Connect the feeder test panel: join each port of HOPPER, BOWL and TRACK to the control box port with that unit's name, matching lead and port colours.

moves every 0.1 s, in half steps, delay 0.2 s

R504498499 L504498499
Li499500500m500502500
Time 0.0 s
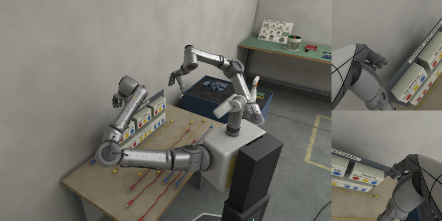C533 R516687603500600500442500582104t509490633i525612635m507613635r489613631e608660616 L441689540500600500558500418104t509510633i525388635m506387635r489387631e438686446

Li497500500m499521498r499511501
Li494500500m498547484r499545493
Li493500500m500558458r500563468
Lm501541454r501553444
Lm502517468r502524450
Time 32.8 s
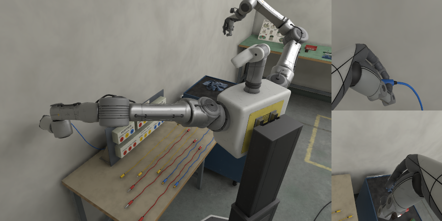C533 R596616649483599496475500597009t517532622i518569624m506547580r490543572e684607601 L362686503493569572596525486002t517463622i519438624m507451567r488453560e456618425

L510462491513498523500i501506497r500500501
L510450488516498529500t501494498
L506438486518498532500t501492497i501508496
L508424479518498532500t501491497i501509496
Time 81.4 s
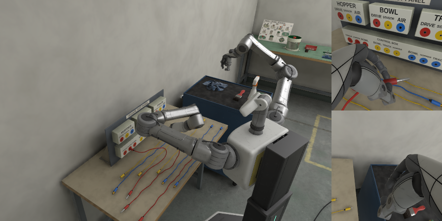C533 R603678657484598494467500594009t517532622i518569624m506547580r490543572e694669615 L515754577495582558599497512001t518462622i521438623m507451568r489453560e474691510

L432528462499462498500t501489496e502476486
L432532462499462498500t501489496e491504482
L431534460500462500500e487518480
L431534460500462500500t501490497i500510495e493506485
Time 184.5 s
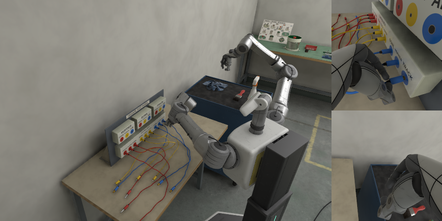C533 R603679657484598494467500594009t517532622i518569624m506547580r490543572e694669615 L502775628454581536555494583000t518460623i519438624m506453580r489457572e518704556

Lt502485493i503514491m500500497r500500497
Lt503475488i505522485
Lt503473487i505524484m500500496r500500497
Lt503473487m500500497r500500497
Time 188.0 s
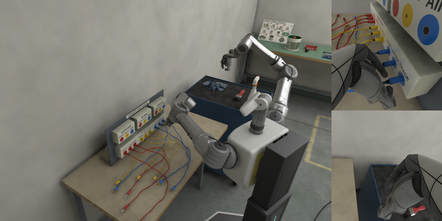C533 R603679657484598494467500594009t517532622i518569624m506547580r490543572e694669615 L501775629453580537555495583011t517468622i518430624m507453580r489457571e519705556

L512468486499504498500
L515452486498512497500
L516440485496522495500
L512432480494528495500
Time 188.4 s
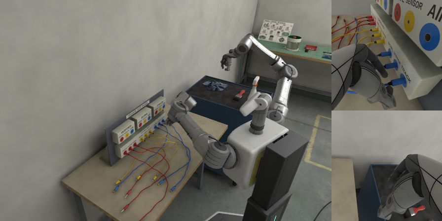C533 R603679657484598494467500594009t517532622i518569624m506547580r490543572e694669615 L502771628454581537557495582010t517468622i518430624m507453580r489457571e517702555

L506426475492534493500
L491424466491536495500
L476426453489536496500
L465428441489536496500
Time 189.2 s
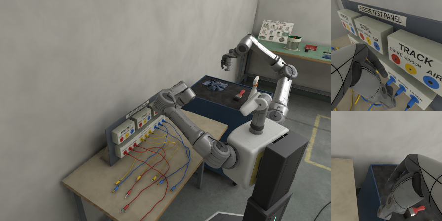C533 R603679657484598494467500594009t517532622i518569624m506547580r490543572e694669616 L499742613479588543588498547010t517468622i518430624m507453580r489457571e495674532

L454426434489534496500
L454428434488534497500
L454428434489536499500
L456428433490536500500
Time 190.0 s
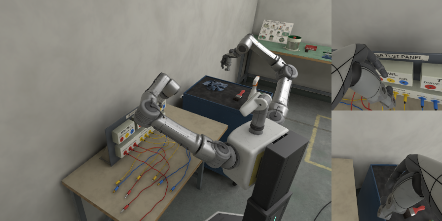C533 R603679657484598494467500594009t517532622i518569624m506547580r490543572e694669615 L481712585502594534600499496010t517468622i518430624m507453580r489457571e477661485

L457428435490538503500
L457428435490538503500
L457428435491536505500
L458432436491534505500
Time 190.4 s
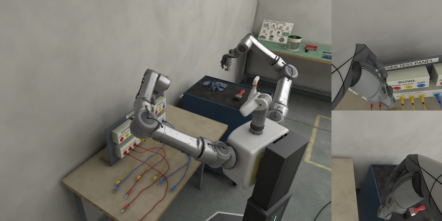C533 R603679657484598494467500594009t517532622i518569624m506547580r490543572e694669616 L472697571508596525595501469010t517468622i518430624m507453580r489457571e475661465

L463438443491532505500
L474452457492524503500
L483468472497516502500
L495484486498508501500
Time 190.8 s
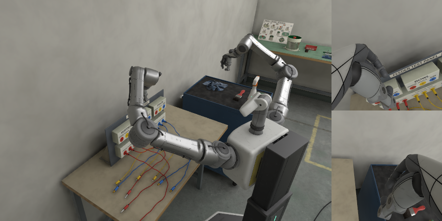C533 R603678657484599494467500594009t517532622i518569624m506547580r490543572e694669616 L463683558510598517584500446010t517468622i518430624m507453580r489457571e476663453

hold
L502498499
hold
hold
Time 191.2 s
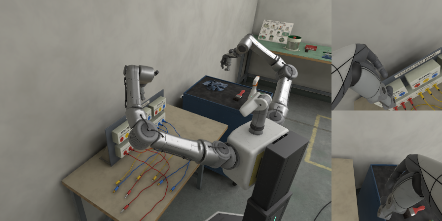C533 R603679657484599494467500594009t517532622i518569624m506547580r490543572e694669616 L460678554511598514580500440010t517468622i518430624m507453580r489457571e476663451

hold
L503500498
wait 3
B500500503
B500500511
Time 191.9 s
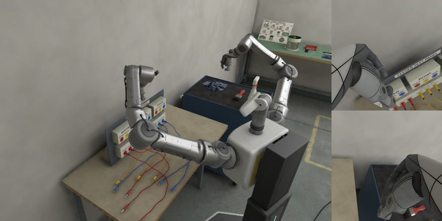C533 R603678657484599494467500594009t517532622i518569624m506547580r490543572e694669616 L460679555510598514580500440010t517468622i518430624m507453580r489457571e476663451

B500500523
B500500536
B500501548
B500501558
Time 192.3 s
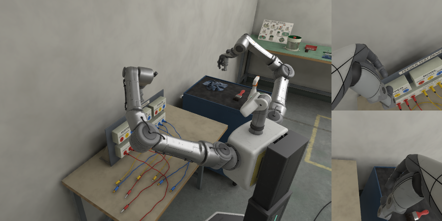C533 R595679656484598494463500593009t517532622i518569624m506547580r490543572e690669618 L458679547510598514583500444010t517468622i518430624m507453580r489457571e477663447

B499501565
B499501571
B500501575
B500500578
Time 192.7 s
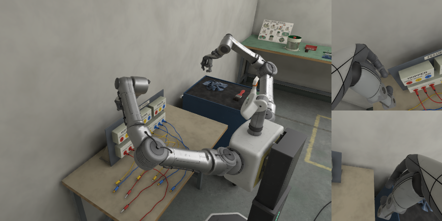C533 R564679649485599491447500585009t517532622i518569624m506547580r490543572e667669627 L449679517507598516591500460010t517468622i518430624m507453580r489457571e486663423

B500500578
B500501575
B500501570
B499501563
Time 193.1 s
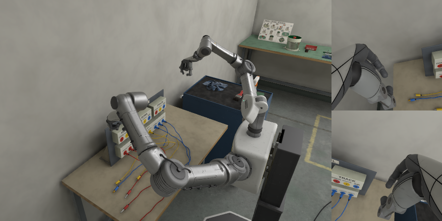C533 R524679629488599487427500568009t517532622i518569624m506547580r490543572e624669634 L446679472503598517599500484010t517468622i518430624m507453580r489457571e508663388

B499501556
B500501546
B500500534
B500500521
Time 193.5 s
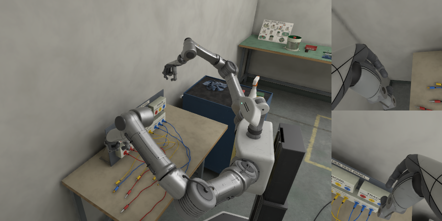C533 R503678612490599486417500556009t517532622i518569624m506547580r490543572e604669633 L450679445500598518600500500010t517468622i518430624m507453580r489457571e522663373

B500500509
hold
hold
hold
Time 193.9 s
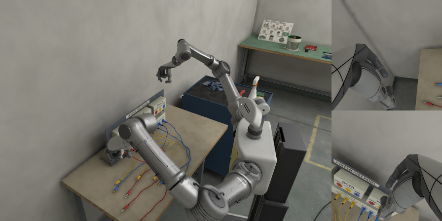C533 R496678605491599486414500552009t517532622i518569624m506547580r490543572e593669632 L452679436499598518600500505010t517468622i518430624m507453580r489457571e530663366

hold
R496510490
R491522478498500502500
R481542459496502504500
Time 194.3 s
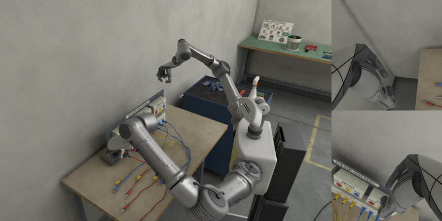C533 R496679605491599485414500552009t517532622i518569624m506547580r490543572e593669632 L452679436499598518600500505010t517468622i518430624m507453580r489457571e530663366

R472560445494502504500
R466570437494502504500
R464574433492502504500
R464574431492502506500
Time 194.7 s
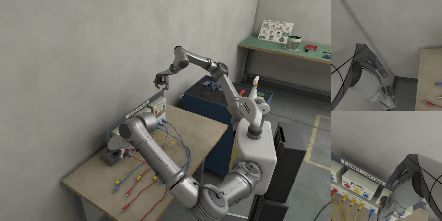C533 R491689596489598482415500553009t517532622i518569624m506547580r490543572e590671632 L452679436499598518600500505010t517468622i518430624m507453580r489457571e530663366

R466574431492502506500
R466574433494502506500
R464576433494502504500e442520484
R464576433492502504500e442520482
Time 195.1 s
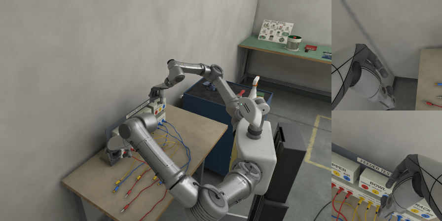C533 R483706581485596477416500554009t517532622i518569624m506547580r490543572e581675631 L452679436499598518600500505010t517468622i518430624m507453580r489457571e530663366

R466574433492502506500
R474574431492502506500
R486574432494502506500
R508568430494502506500
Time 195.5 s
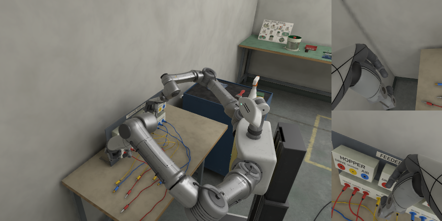C533 R475722566482595473417500555009t517532622i518569624m506547580r490543572e570680628 L452679436499598518600500505010t517468622i518430624m507453580r489457571e530663366

R530566431494502506500
R546564431492502506500
R554564430492502506500
R556562430494502504500
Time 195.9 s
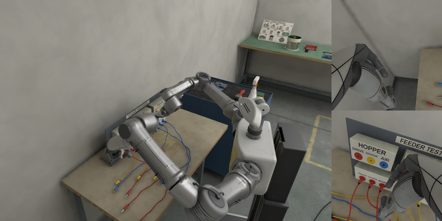C533 R477737551478592469418500557009t517532622i518569624m506547580r490543572e560686624 L452679436499598518600500505010t517468622i518430624m507453580r489457571e530663366

R556564430494502504500
R554564430494502504500
R556564430494502504500
R556564430492502504500
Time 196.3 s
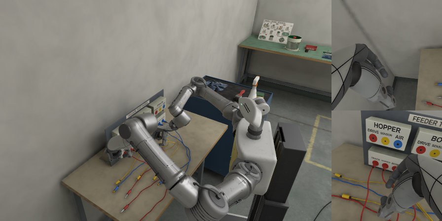C533 R488751536474590464419499558009t517532622i518569624m506547580r490543572e553692620 L452679436499598518600500505010t517468622i518430624m507453580r489457571e530663366

R556564430492502504500
R556564430494502504500
R556564430494502506500
R556562430494502506500
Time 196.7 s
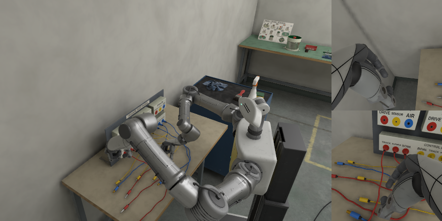C533 R499765520471587460420500559009t517532622i518569624m506547580r490543572e541704611 L452679436499598518600500505010t517468622i518430624m507453580r489457571e530663366

R556560430494502504500e449560410
R554554434494502504500e449532400
R548542439494502506500e451508403
R537526455494502504500e464494419
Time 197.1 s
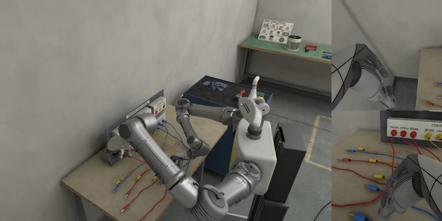C533 R511778505467584456420500561009t517532622i518569624m506547580r490543572e529719594 L452679436499598518600500505010t517468622i518430624m507453580r489457571e530663366

R525514473496502502500e476484443
R512506490
hold
hold
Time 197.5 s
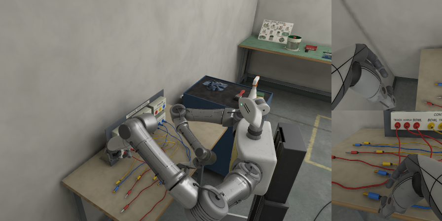C533 R517784496464581454421500562009t517532622i518569624m506547580r490543572e521719576 L452679435499598518600500505010t517468622i518430624m507453580r489457571e530663367

hold
R504498500
hold
R500502498
R492506494e496488490
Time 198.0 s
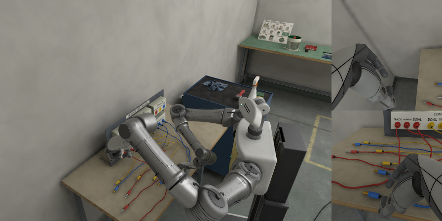C533 R517784496464581454421500562009t517532622i518569624m506547580r490543572e520719575 L452679436499598518600500505010t517468622i518430624m507453580r489457571e530663367

R484512488e493478476
R477518479500498502500e489472470
R475522477e489474468
R478522483e493482472
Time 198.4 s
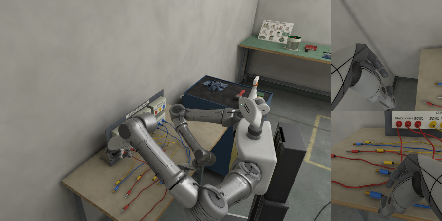C533 R515786494464581454421500562009t517532622i518569624m506547580r490543572e519717572 L452679436499598518600500505010t517468622i518430624m507453580r489457571e530663367

R488522492e496498484
R498520498
R502518502
R502512502
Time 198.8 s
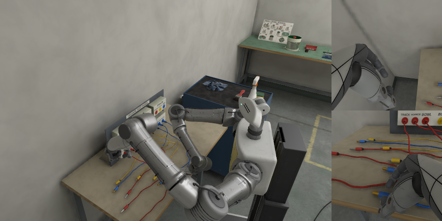C533 R510791490464581453421500561009t517532622i518569624m506547580r490543572e518714566 L452679435499598518600500505010t517468622i518430624m507453580r489457571e530663367

R502506500
hold
Rt500499501
hold
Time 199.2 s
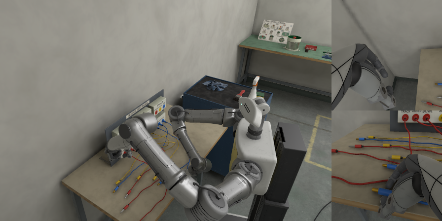C533 R510793490464581453421500561009t517533622i518570623m506547580r490543572e518716566 L452679436499598518600500505010t517468622i518430624m507453580r489457571e530663367

hold
Rt500502501i500497501
Rt500504501i500496501
Ri501495500
Rt501505500i501494500
Rt501505500i501495500
Ri500495500
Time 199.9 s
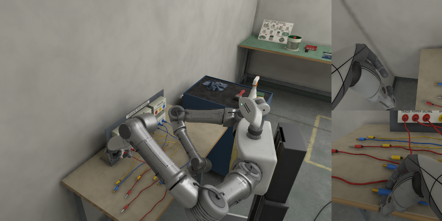C533 R510793490464581453421500561005t517535622i518567624m506547580r490543572e518716566 L452679436499598518600500505010t517468622i518430624m507453580r489457571e530663367

Rt500502500i500497499r500500499
Rt501506497i501493496m500500497r500500497
Rt501511496i502489494
Rt501512496i502488494m500500496r500500497
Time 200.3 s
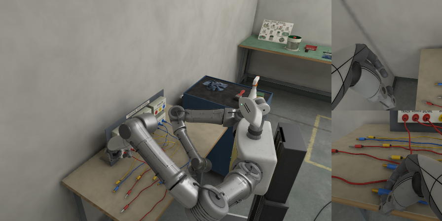C533 R510793490464581453421500561002t517537622i519563624m506547580r490543572e518716566 L452679436499598518600500505010t517468622i518430624m507453580r489457571e530663367

R502502502t501512497m500500497r500500497
Rt501512497m500500497r500500497
R502498502t501512496m500500497r500500497
R502494502t501512496m500500497r500500497
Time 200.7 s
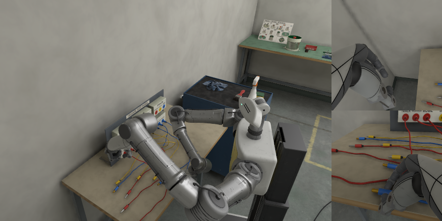C533 R510793490464581453421500561000t518538621i519562623m507547576r490543568e518716566 L452679436499598518600500505010t517468622i518430624m507453580r489457571e530663367

R502482504t501512496m500500497r500501497
R502464508500502500500t500508498i501493497m500500497r500501497
R503454526500508500500t500504499i500496498m500500497
R504454552498516498500t500504499m500501497r500501498
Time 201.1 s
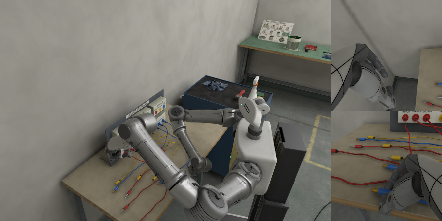C533 R510792490464581453421500561000t518538622i519562623m507547572r490544564e518715566 L452679436499598518600500505010t517468622i518430624m507453580r489457571e530663367

R506458578494526496500t500505498i501494497e513444546
R505462596494532496500t500507498i501493497m500501499r499502499e518440559
R505462604494534496500t500508497i501492496m500501499
R505464608494536494500t501509497i502491496
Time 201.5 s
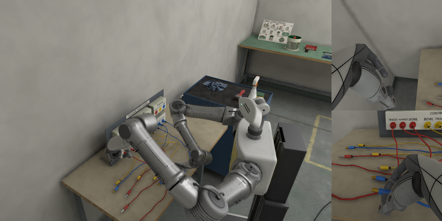C533 R511783500460581456428502570001t518538622i519563624m507548568r490545561e519706573 L452679436499598518600500505010t517468622i518430624m507453580r489457571e530663366

R505464610494536494500t500510496i502489495
R505466610494536496500t500512496i502488494
R505464608494536496500t501512496
R505464606494536494500t500512496
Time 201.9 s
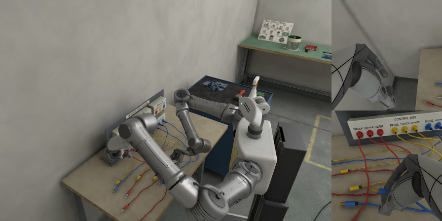C533 R511775523453580463448509585001t518538622i519562623m507549568r489547561e527698592 L452679436499598518600500505010t517468622i518430624m507453580r489457571e530662366

R505464608494536496500t500512496
R505464608494536496500t500512496e592460581
R505464608492536496500t500510497i502490496e600462575
R503464608492536498500t500506498i501494497r500500499e602470567
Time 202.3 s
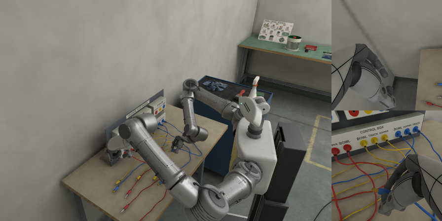C533 R511767547447581473473515595001t518538622i519562623m507549567r489547561e543691611 L452679436499598518600500505010t517468622i518430624m507453580r489457571e530662366

R503464608494536500500t500505498i501495498e600474561
R505466606492534500500t500505499e603480551
R505464606492534502500t500505499e601490543
R505464608494536502500t500505498r500500501e595498539
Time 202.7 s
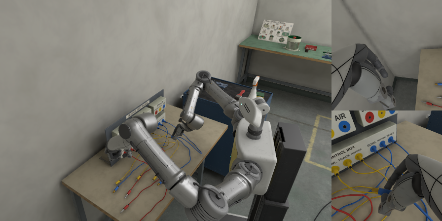C533 R512759573442580484502521598001t518538622i519563624m507549567r489547560e571682629 L452679436499598518600500505010t517468622i518430624m507453580r489457571e530663366

R505464606494536502500t500506498e583496526
R503464606492536502500t500506498e578490518
R503464606492536500500t500505498
R505464606492536500500t500507498i501493497
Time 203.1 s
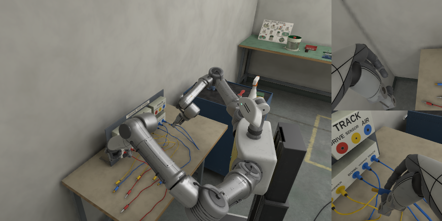C533 R512752594439579493524527593002t518538622i519563624m507549568r489546560e587681635 L452679436499598518600500505010t517468622i518430624m507453580r489457571e530663366

R501468600494532502500t500508497i501492496
R493474590494528502500t500509497i502491496
R482484572496520502500t500510496i502490495
R472496551500512500500t500512496i502489495
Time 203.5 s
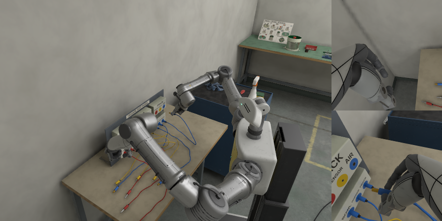C533 R512745617439579504547532582001t518538622i519563624m507549567r489547561e601680637 L452679436499598518600500505010t517468622i518430624m507453580r489457571e530663367

R471504531t500512496i502488494
R477504517t500512496
R488502508500500502500t500510496i502490495
Rt499506498i501494497r500500499
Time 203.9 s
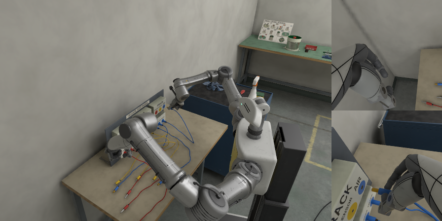C533 R507744629439579508555534577001t518538622i519562624m507549567r489547561e600681637 L452679436499598518600500505010t517468622i518430624m507453580r489457571e530663367

Rt499505499i500495498
Rt499505499
Rt499505498i501494498
Rt499505498r500500501
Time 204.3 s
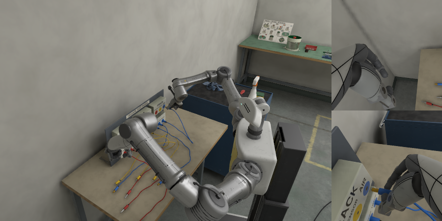C533 R505745630439579508555534576001t518538622i519563624m507549567r489547560e599682637 L452679436499598518600500505010t517468622i518430624m507453580r489457571e530663367

Rt499505498
R500498498t499505498
Rt499506498
Rt499506498
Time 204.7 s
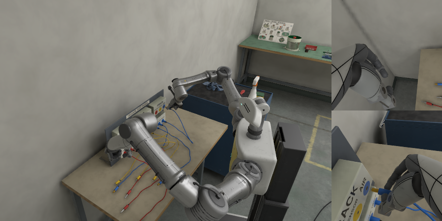C533 R505745630439579508554534577002t518538622i519563624m507549567r489547560e599682637 L452679436499598518600500505010t517468622i518430624m507453580r489457571e530663367

R502498498t499506498
Rt499506498
Rt499506498
R500498500t499506498
R500498502498500498500t499506498
R498498504t499506498
R494496506498502496500t499506498
